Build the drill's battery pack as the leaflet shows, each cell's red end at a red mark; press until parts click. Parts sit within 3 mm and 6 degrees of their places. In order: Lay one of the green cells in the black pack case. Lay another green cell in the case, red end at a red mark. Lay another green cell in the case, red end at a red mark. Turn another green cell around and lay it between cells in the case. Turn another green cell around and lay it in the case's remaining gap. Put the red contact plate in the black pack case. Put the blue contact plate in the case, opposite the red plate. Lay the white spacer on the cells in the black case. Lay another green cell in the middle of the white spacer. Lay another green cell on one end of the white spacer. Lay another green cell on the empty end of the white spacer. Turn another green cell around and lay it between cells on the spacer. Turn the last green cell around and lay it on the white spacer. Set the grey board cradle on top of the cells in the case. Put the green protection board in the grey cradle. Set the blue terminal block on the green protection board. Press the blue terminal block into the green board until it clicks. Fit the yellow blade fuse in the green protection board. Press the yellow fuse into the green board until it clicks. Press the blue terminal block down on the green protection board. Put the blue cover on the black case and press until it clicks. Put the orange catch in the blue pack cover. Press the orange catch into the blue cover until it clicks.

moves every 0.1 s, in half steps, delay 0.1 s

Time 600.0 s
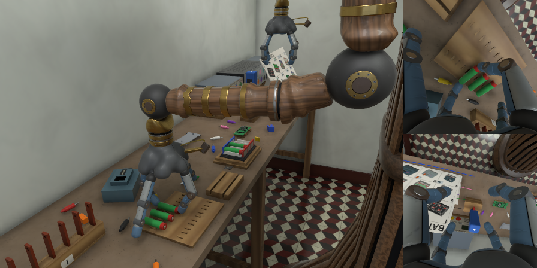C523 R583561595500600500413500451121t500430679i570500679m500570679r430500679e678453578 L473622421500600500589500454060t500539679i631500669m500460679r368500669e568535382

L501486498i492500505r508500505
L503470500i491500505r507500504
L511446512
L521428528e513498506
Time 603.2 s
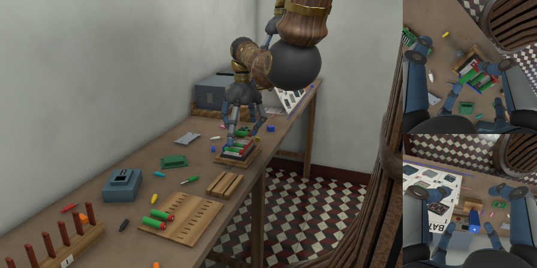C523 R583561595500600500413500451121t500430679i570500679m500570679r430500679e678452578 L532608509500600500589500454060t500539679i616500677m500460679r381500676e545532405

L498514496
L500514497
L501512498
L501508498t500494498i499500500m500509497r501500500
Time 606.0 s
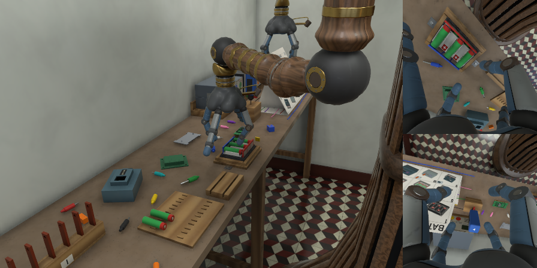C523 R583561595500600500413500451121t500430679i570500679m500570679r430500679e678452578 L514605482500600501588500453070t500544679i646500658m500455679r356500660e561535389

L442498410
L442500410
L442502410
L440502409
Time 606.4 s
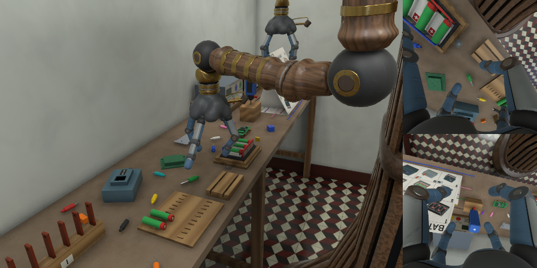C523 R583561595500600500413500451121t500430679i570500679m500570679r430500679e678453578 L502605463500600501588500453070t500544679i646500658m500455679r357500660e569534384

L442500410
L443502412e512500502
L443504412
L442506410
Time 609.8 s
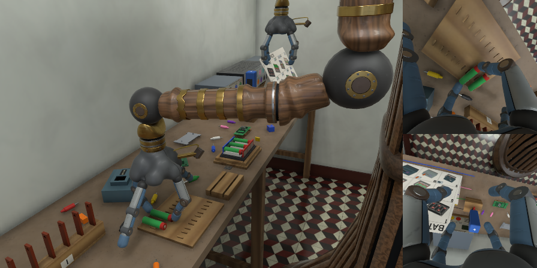C523 R583561595500600500413500451121t500430679i570500679m500570679r430500679e678453578 L469622413500600500589500454061t500539680i646500658m500459680r354500658e567535383

Lt500491496i492500506m500513495
Lt500491496i492500506m500514495r508500506
Lt500491497i492500506r508500506
Li492500505r508500505
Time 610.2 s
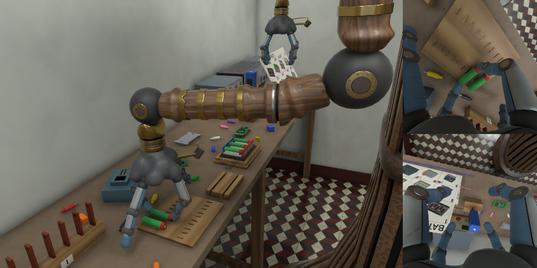C523 R583561595500600500413500451121t500430679i570500679m500570679r430500679e678453578 L469622413500600500589500454060t500538679i639500664m500459679r362500663e567535383

Li492500505r508500505
Li492500505r508500505
L500498497i492500505r508500505
L500486497i491500505r508500505
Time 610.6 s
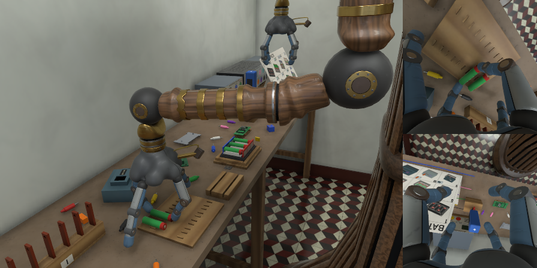C523 R583561595500600500413500451121t500430679i570500679m500570679r430500679e678453578 L469622413500600500589500454059t500538679i628500670m500459679r372500670e567535383

L503470500500504500500i491500504r509500504
L511444512500520500500r508500504
L521428528500538500500i495500502
L536434551500558500500
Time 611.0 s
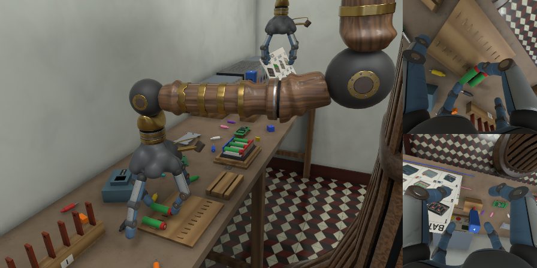C523 R583561595500600500413500451121t500430679i570500679m500570679r430500679e678453578 L470615414500600500585500448059t500538679i618500676m500459679r382500676e568535382

L549452569500574500500
L556470580500584500500
L556480583501590498500
L554488579501592498500
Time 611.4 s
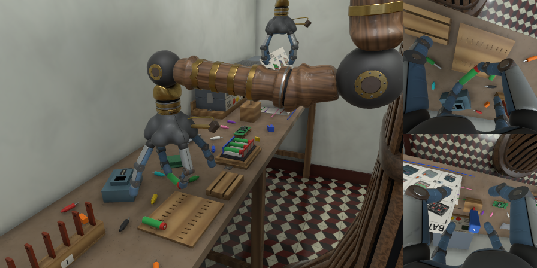C523 R583561595500600500413500451121t500430679i570500679m500570679r430500679e678453578 L478605426500600500555500416059t500538679i616500677m500459679r384500677e572534380

L552492575501592498500
L551492573500592500500
L549494572502592501500
L551496571503592500500
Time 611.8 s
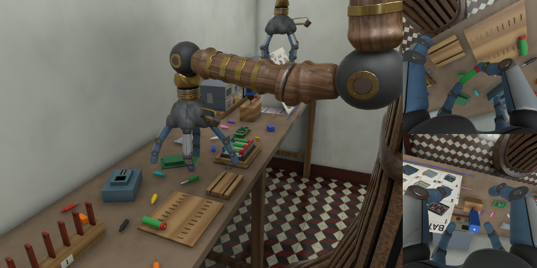C523 R583561595500600500413500451121t500430679i570500679m500570679r430500679e678453578 L491602446500600500478500402059t500538679i616500677m500459679r385500677e571534379

L549498569501592498500
L551498571501594498500
L551498573501594498500
L556500577503592500500
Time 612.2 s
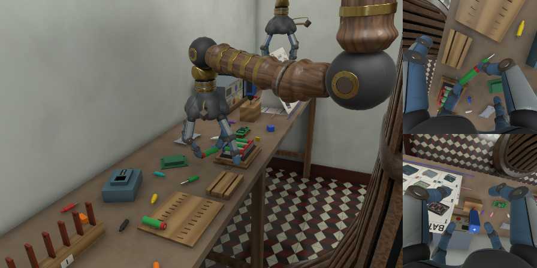C523 R583561595500600500413500451121t500430679i570500679m500570679r430500679e678453578 L502602463500600500419500441059t500538679i616500677m500459679r385500677e567535381

L556502580503590500500
L557506578500582500500
L552506575502572501500
L544508563503558500500
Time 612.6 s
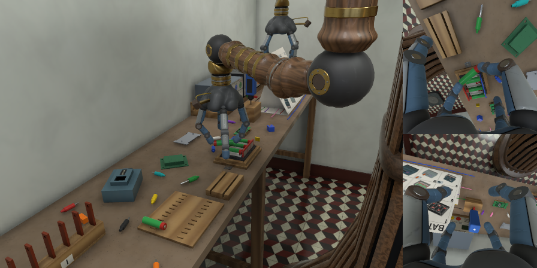C523 R583561595500600500413500451121t500430679i570500679m500570679r430500679e678453578 L514603481500600499400500506059t500538679i616500677m500459679r385500677e560535387

L534510549503542500500
L526512534501526498500
L518510522501516498500
L511508512503510500500
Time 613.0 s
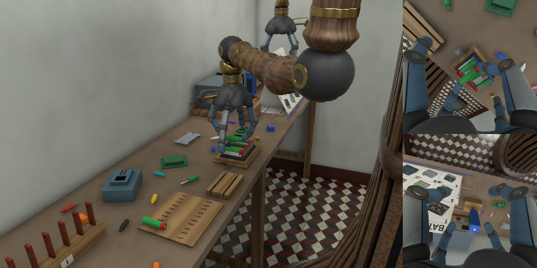C523 R583561595500600500413500451121t500430679i570500679m500570679r430500679e678453578 L522605493500600499408500540059t500538679i615500677m500459679r385500677e556534394

L506506505503506500500
L503504500
L501500498
hold
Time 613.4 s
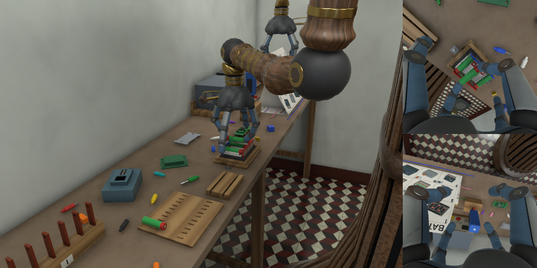C523 R583561595500600500413500451121t500430679i570500679m500570679r430500679e678453578 L524607495500600500411500545059t500538679i615500677m500459679r385500677e555534395

hold
L501506496
L503514497500502500500
L503518497
L501516498
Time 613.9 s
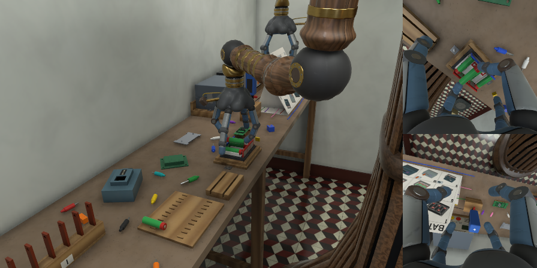C523 R583561595500600500413500451121t500430679i570500679m500570679r430500679e678453578 L524609495500600500411500545059t500538679i615500677m500459679r385500677e555534395

L500512497
L501508496t500493498m500510497
Lt500498499m500504499
L501500498t500501500m500499500
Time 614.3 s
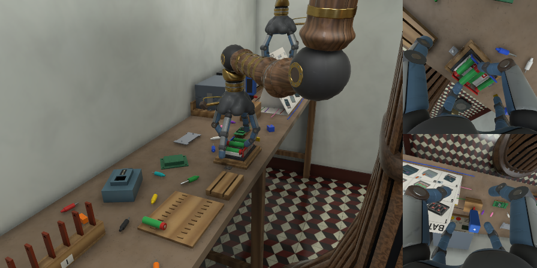C523 R583561595500600500413500451121t500430679i570500679m500570679r430500679e678453578 L524612495500600500411500546059t500538679i615500677m500459679r385500677e555534395

Lt500501500m500499500
Lt500501500m500498500
Lt500502500m500497500
Lt500504500m500495500
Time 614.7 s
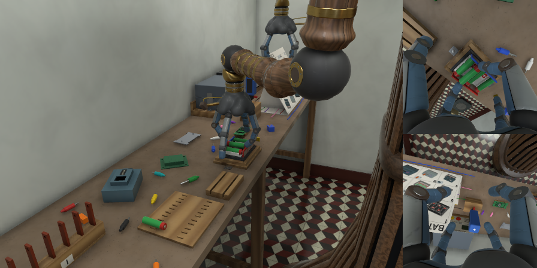C523 R583561595500600500413500451121t500430679i570500679m500570679r430500679e678453578 L524612495501600500411500546063t500540679i615500677m500458679r385500677e555534395

Lt500503500
Lt500502500i509500496m500498500r491500496
Li519500490r483500491
Li520500489m500501500r480500488
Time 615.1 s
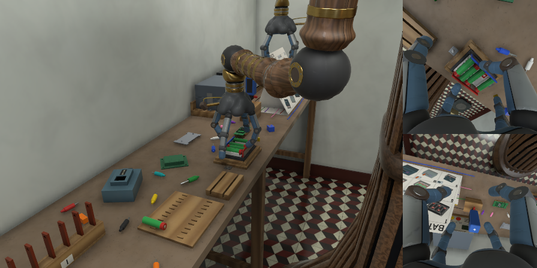C523 R583561595500600500413500451121t500430679i570500679m500570679r430500679e678453578 L524612495500600500411500546071t500544679i617500676m500454679r383500677e555534395

Li518500488r481500487
Li513500490r485500489
Li509500492r490500492
Li506500495
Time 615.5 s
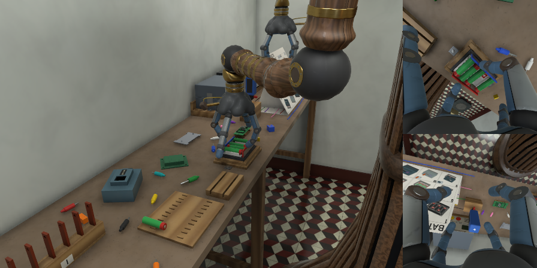C523 R583561595500600500413500451121t500430679i570500679m500570679r430500679e678453578 L524612495500600500411500546070t500544679i638500664m500455679r362500664e555534395

Lr498500498
L500496497r496500496
L495482491500494500500
L488470477500484500500
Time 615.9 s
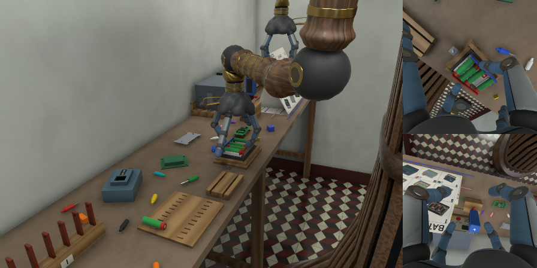C523 R583561595500600500413500451121t500430679i570500679m500570679r430500679e678453578 L524612495500600500411500546070t500544679i646500658m500455679r357500660e555534395

L471470450500466500500
L455478426500448500500r497500497
L447486414500432500500
L443492412500424500500
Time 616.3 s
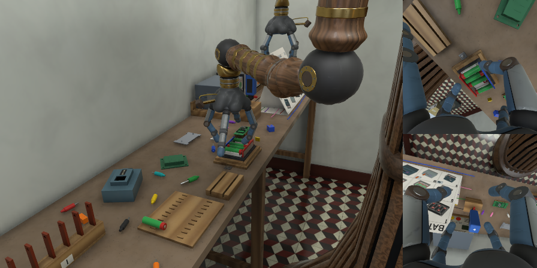C523 R583561595500600500413500451121t500430679i570500679m500570679r430500679e678453578 L520607488500600500404500528070t500544679i646500658m500455679r357500660e559535389

L444496414497416500500
L445496416497412500500r497500497
L448498418498410499500
L449498421500410500500
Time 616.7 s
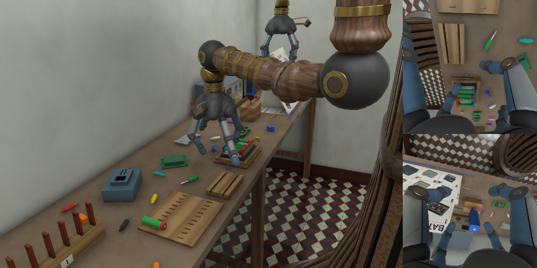C523 R583561595500600500413500451121t500430679i570500679m500570679r430500679e678453578 L507605469500600501405501468070t500544679i646500658m500455679r358500661e566535381

L450500422499410502500r497500497e524496496
L452500424497412500500
L452500424498412499500r497500497
L450502422499410502500r497500497
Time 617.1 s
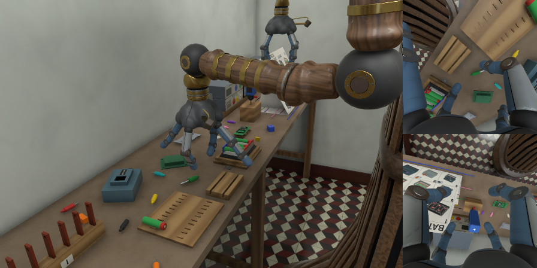C523 R583561595500600500413500451121t500430679i570500679m500570679r430500679e678452578 L494605450501600501456501410070t500544679i646500658m500455679r360500663e571534379

L449502421499410502500r497500497
L449504421500410500500r497500497
L447506417498412499500r497500497
L446508414498414499500r496500496
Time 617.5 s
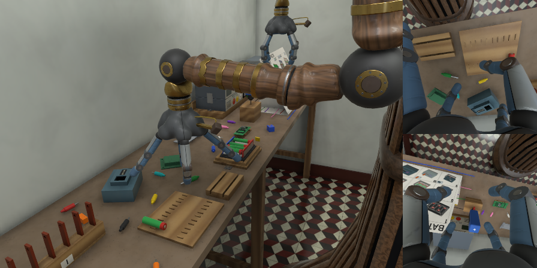C523 R583561595500600500413500451121t500430679i570500679m500570679r430500679e678453578 L483605433500600501524501403070t500544679i646500658m500455679r362500664e573534380

L447510417499422502500
L450514422499434502500r494500495
L458516434499450502500
L468516450499464502500
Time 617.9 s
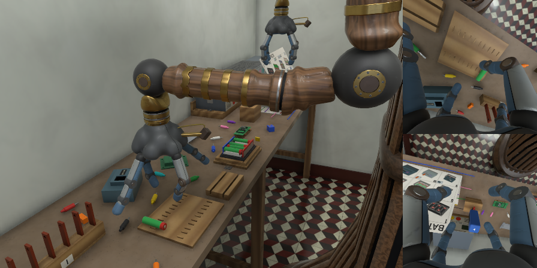C523 R583561595500600500413500451121t500430679i570500679m500570679r430500679e678453578 L471608415501600501575500434070t500544679i646500658m500455679r363500665e569534382

L478518464499474502500r495500496
L486516476500484500500r495500496
L494514485500492500500r495500496
L496510492500494500500r495500496
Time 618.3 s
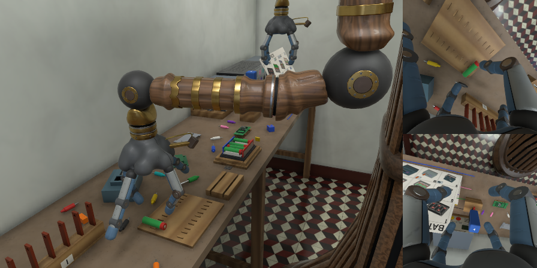C523 R583561595500600500413500451121t500430679i570500679m500570679r430500679e678453578 L466612407501600500587500451070t500544679i646500658m500455679r359500662e566535383

L499506494
hold
Lr498500498
hold
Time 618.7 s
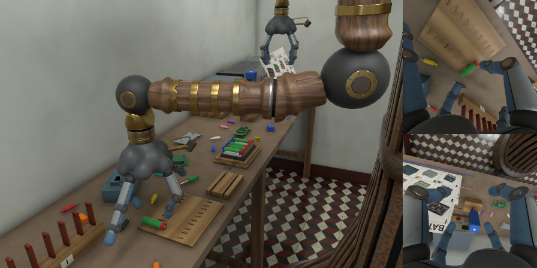C523 R583561595500600500413500451121t500430679i570500679m500570679r430500679e678452578 L465613406501600500589500454070t500544679i646500658m500455679r356500659e566535383

hold
L500510497
L498520499
L500528500499502502500
L501530498
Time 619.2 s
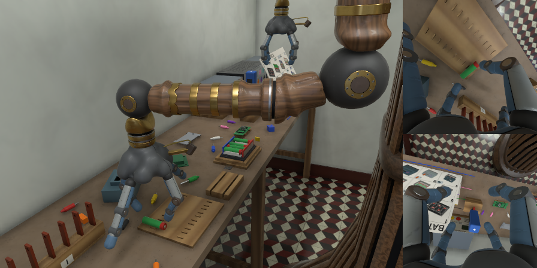C523 R583561595500600500413500451121t500430679i570500679m500570679r430500679e678453578 L465616406501600500589500454070t500544679i646500658m500455679r356500659e565535383

L501524498
L500516497
L500512497
L501508496
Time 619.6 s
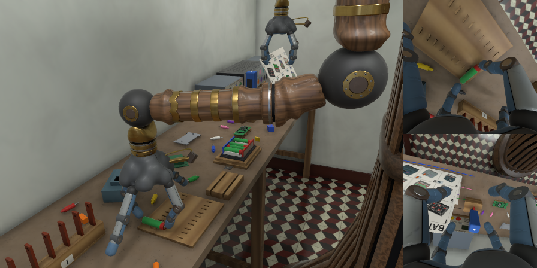C523 R583561595500600500413500451121t500430679i570500679m500570679r430500679e678452578 L465621406500600500588500453070t500544679i646500658m500455679r356500659e565535383

hold
hold
Lt500496500m500503500r498500498
Lt500494500m500505500
Lt500494500m500505500
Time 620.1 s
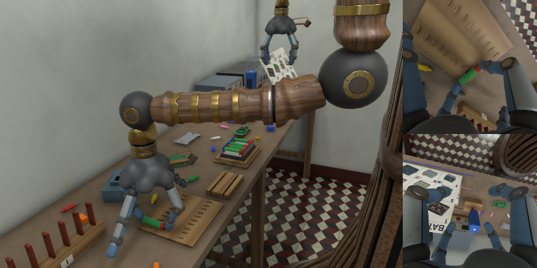C523 R583561595500600500413500451121t500430679i570500679m500570679r430500679e678453578 L465622406500600500588500453069t500543679i646500658m500455679r356500659e565535383

Lt500495500m500505500
Lt500497499m500503499
Lt500494497i497500502m500508497r499500499
Lt500491496i493500506m500512495r504500503
Li492500506m500513495r508500506
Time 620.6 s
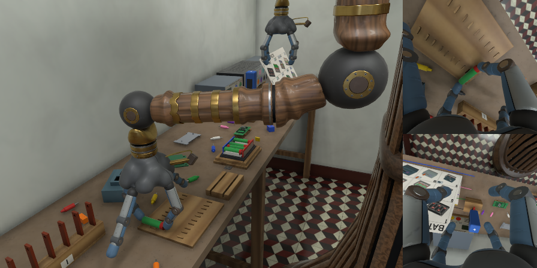C523 R583561595500600500413500451121t500430679i570500679m500570679r430500679e678453578 L465622406500600500588500453061t500539680i646500658m500458679r357500660e565535383

Li492500506m500513495r508500506
Lt500491497i492500506r505500504
Li492500505r502500501
Li492500505
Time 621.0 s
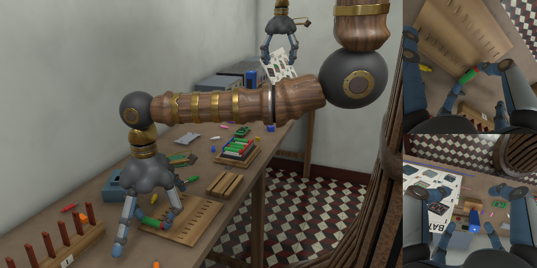C523 R583561595500600500413500451121t500430679i570500679m500570679r430500679e678453578 L465622406500600500588500453059t500538679i635500666m500459679r370500670e565535383

Li492500505
L501498498i492500505r498500498
L501486498i492500505
L502470501500502500500i491500504
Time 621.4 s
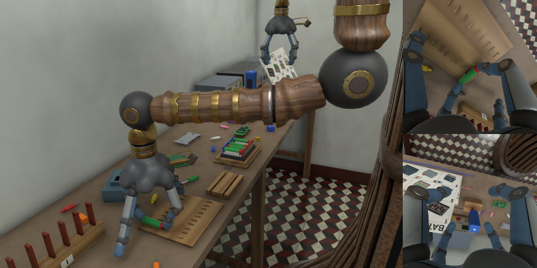C523 R583561595500600500413500451121t500430679i570500679m500570679r430500679e678452578 L465622406500600500588500453059t500538679i626500672m500459679r376500674e565535383

L510448513500516500500
L523430529500532500500i495500502
L538438552500546500500
L549456572501560498500
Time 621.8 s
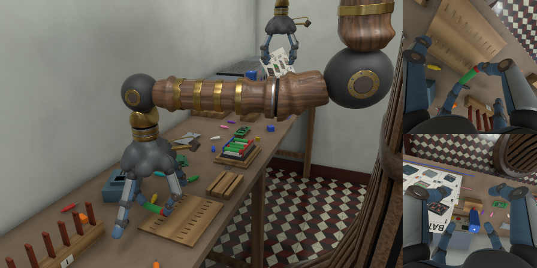C523 R583561595500600500413500451121t500430679i570500679m500570679r430500679e678452578 L467611409499600500582500442059t500538679i617500676m500459679r377500675e568534382

L556472583501570498500
L559482585500574500500
L559486585500580500500
L556490586501586498500
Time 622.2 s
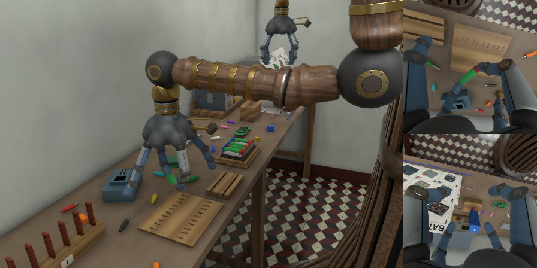C523 R583561595500600500413500451121t500430679i570500679m500570679r430500679e678453578 L479604427499600500543500410059t500538679i616500677m500459679r377500675e572534380

L556492586501588498500
L559494585501590498500
L558496584500592500500
L558496584500592500500
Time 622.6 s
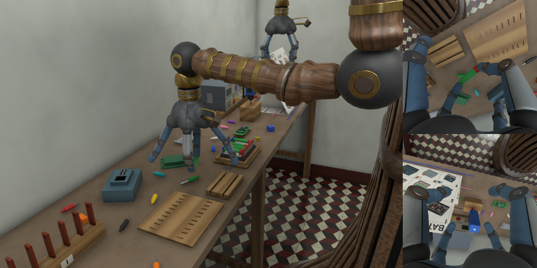C523 R583561595500600500413500451121t500430679i570500679m500570679r430500679e678453578 L491602446500600500477500403059t500538679i616500677m500459679r377500675e571534379

L558498584501592498500
L558500584501592498500
L558500584501590498500
L558500584501586498500
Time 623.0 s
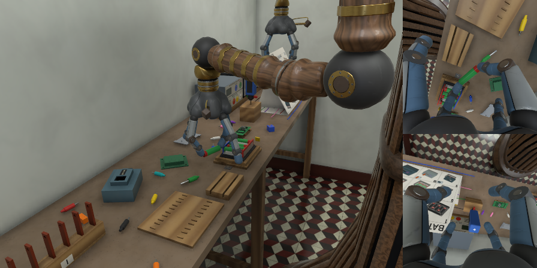C523 R583561595500600500413500451121t500430679i570500679m500570679r430500679e678453578 L504602466500600499418499442059t500538679i616500677m500459679r377500675e566535382

L558502584501582498500
L556502586503578500500
L556504583503570500500
L551508576503558500500
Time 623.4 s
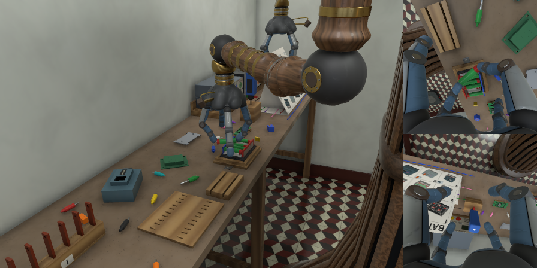C523 R583561595500600500413500451121t500430679i570500679m500570679r430500679e678452578 L517603485500600499400500503059t500538679i616500677m500459679r377500675e558534390

L544510563501544498500
L534508549501532498500
L523508535503522500500
L518510522503514500500
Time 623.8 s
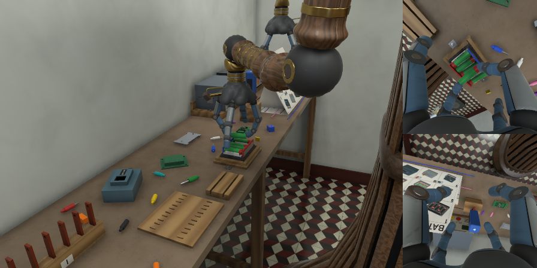C523 R583561595500600500413500451121t500430679i570500679m500570679r430500679e678452578 L527605500500600499408500539059t500538679i616500677m500459679r377500675e552533399

L513508513501508498500
L506506505501504498500
L502504501
hold
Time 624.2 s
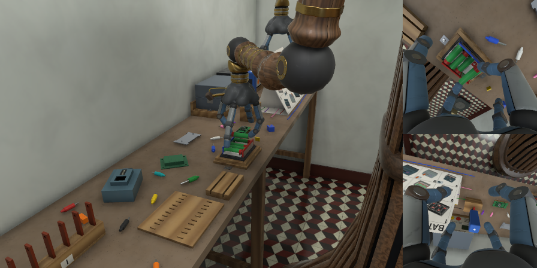C523 R583561595500600500413500451121t500430679i570500679m500570679r430500679e678452578 L529607504500600499411500546059t500538679i616500677m500459679r377500675e551533402

hold
hold
L501504496502502501500
L501512496
L503516497
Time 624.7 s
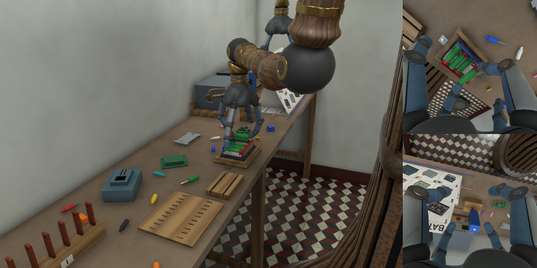C523 R583561595500600500413500451121t500430679i570500679m500570679r430500679e678452578 L529608504500600500412500547059t500538679i616500677m500459679r377500675e551533402

L501514498
L500510497
L500506497t500493497m500510497r495500497
Lt500498499m500503499r498500499
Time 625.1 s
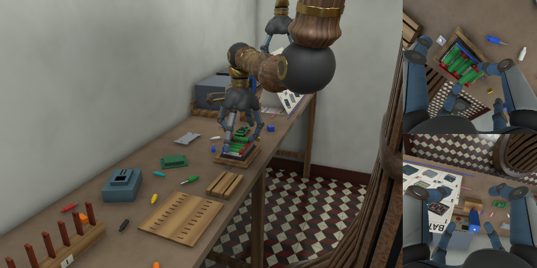C523 R583561595500600500413500451121t500430679i570500679m500570679r430500679e678452578 L529612504500600500412500547059t500538679i616500677m500459679r377500675e551533402

Lt500501500m500499500r499500500
L503500497t500501500r501500500
Lt500502500m500498500
Lt500502500m500497500r502500501
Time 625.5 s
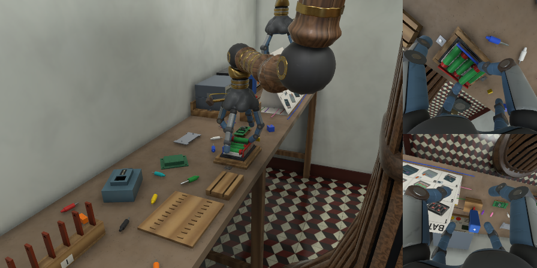C523 R583561595500600500413500451121t500430679i570500679m500570679r430500679e678452578 L529612504500600500412500547062t500540679i616500677m501458679r377500675e551533402

L500500497t500505500i505500497m500495500r499500500
hold
Li513500493m500498500r489500493
Li518500490m499501500r485500490
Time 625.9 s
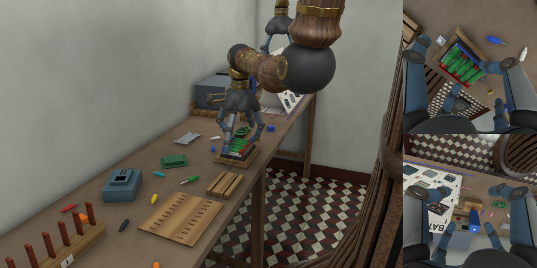C523 R583561595500600500413500451121t500430679i570500679m500570679r430500679e678452578 L529612504500600500412500547071t500544679i619500675m501454679r376500674e551533402

Li516500491r489500492
Li513500491r487500490
Li510500492
Li508500493r491500493
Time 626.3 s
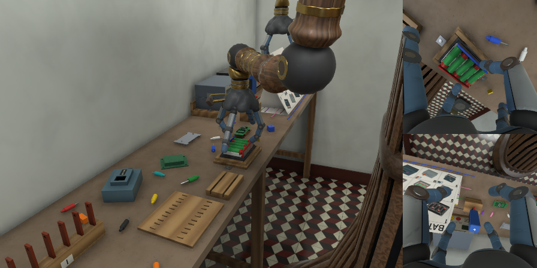C523 R583561595500600500413500451121t500430679i570500679m500570679r430500679e678452578 L529612504500600500412499547071t500545679i637500665m500455679r363500665e551533402

hold
R500498497 L500494497i503500498r497500497
R491498492 L500478497
R480498486 L498456493500496500500r497500497
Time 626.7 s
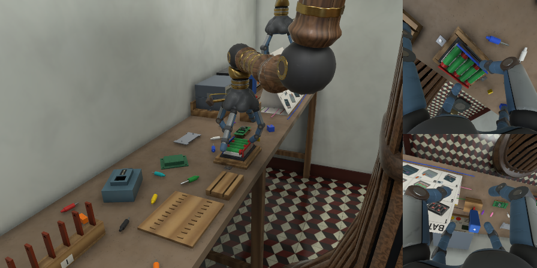C523 R583561595500600500413500451121t500430679i570500679m500570679r430500679e678452578 L529612504500600500412500547071t500545679i645500658m500455679r356500660e551533402

R461496475 L485434477500490500500r496500496
R444496467 L469422459500486500500
R431496461 L455430442500482500500
R427496460 L445446428498480499500
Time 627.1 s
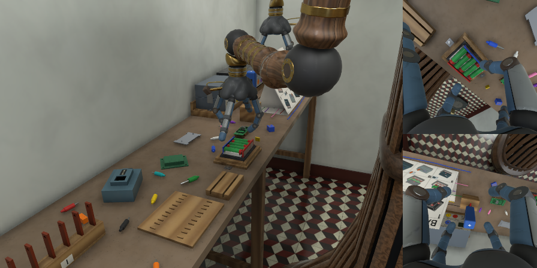C523 R576561592500600500413500451121t500430679i570500679m500570679r430500679e672455581 L527601501499600501409499542071t500545679i646500658m500455679r357500660e553533398

R428496461 L439460423498478499500r497500497
R434500464 L436470421498476499500
R446504468 L437478416497474500500
R458506476 L435484415499474502500r495500496
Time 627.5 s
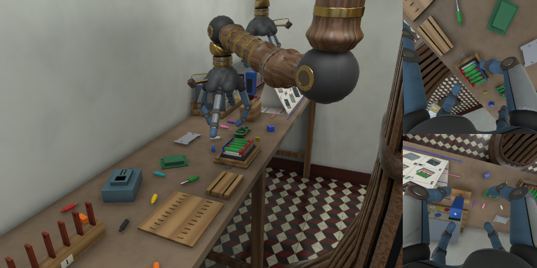C523 R558561583500600500413500451121t500430679i570500679m500570679r430500679e658461586 L513589484500600501403500525071t500545679i646500658m500455679r357500661e558534390

R474508484 L434488417499472502500
R488508490 L435490415497470500500r496500497
R495504493 L434490417497470500500r499500499
L432494415499470502500
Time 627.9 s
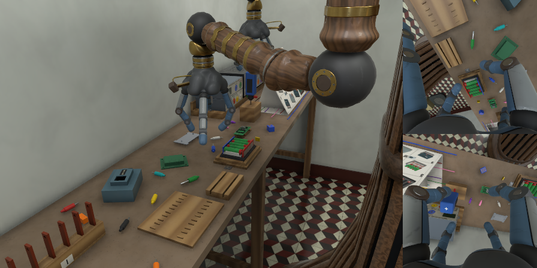C523 R552563579500600500413500451121t500430679i570500679m500570679r430500679e652464587 L498586466500600501400500504071t500545679i646500658m500455679r353500657e562535385

L432496415499470502500
L434496417500470500500
L434496417500470500500
L434498417499472502500r498500498
